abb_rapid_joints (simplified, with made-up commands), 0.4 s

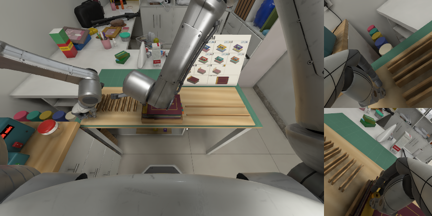R joints 130 18 -122 133 55 -57 151, 462 87 114, 0 0 -100, 100 5 0, 12, tips 16 37 134, 26 64 136, 6 65 136, -12 46 60. L joints 97 70 -123 122 -108 83 -18, 431 386 24, 0 0 -100, 0 -100 0, 0, tips 17 -41 133, 18 -61 134, 7 -47 79, -11 -44 69. Torso joints 618. Base. Head 0 55. Camera 126 2 538, 57 0 -82, 0 -100 0
T_ROB_R: MoveAbsJ [129.7,18.4,-121.5,132.9,55.2,-56.9,150.6], v10, fine, tool0;
T_ROB_R: g_MoveTo 11.7;
T_ROB_R: Set_thumb [16.2,36.5,134.1];
T_ROB_R: Set_index [25.8,64.2,136.4];
T_ROB_R: Set_middle [5.7,64.6,136.0];
T_ROB_R: Set_ring [-11.6,46.3,60.0];
T_ROB_L: MoveAbsJ [97.1,70.3,-122.9,121.8,-108.3,83.3,-17.9], v10, fine, tool0;
T_ROB_L: g_MoveTo 0.0;
T_ROB_L: Set_thumb [17.1,-41.1,133.0];
T_ROB_L: Set_index [17.7,-61.5,133.9];
T_ROB_L: Set_middle [6.7,-47.1,79.1];
T_ROB_L: Set_ring [-10.7,-43.7,69.5];
Set_torso [618.2];
Set_base [0.0,0.0,0.0];
Set_head [0.0,54.9];

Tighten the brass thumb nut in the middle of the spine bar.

T_ROB_R: MoveAbsJ [120.9,32.1,-128.0,129.1,18.7,-29.8,118.6], v150, fine, tool0;
T_ROB_R: g_MoveTo 21.5;
T_ROB_R: Set_thumb [15.2,32.0,133.6];
T_ROB_R: Set_index [25.3,69.8,135.4];
T_ROB_R: Set_middle [6.2,69.5,135.0];
T_ROB_R: Set_ring [-10.6,43.1,67.7];
T_ROB_L: MoveAbsJ [96.6,69.9,-123.0,121.4,-108.5,83.0,-17.9], v10, fine, tool0;
T_ROB_L: g_MoveTo 3.1;
T_ROB_L: Set_thumb [16.7,-36.6,134.1];
T_ROB_L: Set_index [17.0,-65.6,135.2];
T_ROB_L: Set_ring [-10.7,-43.7,69.2];
Set_base [0.0,-0.1,0.0];
